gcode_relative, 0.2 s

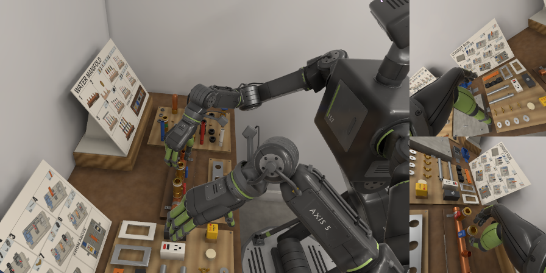R 553 -49 946, -1 -1 -100, 73 68 -1, 34, tips 15 22 124, 24 71 126, 6 71 125, -10 40 66, -21 39 59. L 519 299 1112, 0 0 -100, -100 0 0, 96, tips 15 12 123, 21 -106 124, 4 -106 125, -13 -107 122, -28 -104 102. Base. Camera 584 650 1635, -11 -76 -64, -99 8 8

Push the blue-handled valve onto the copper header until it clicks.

T1 G91 G1 X0.0 Y0.0 Z0.0 A0.0 B0.0 C0.0 S24.4
T1 M100 (thumb) 0.1 1.1 0.0
T1 M100 (index) 0.0 -1.4 0.1
T1 M100 (middle) 0.0 -1.1 0.0
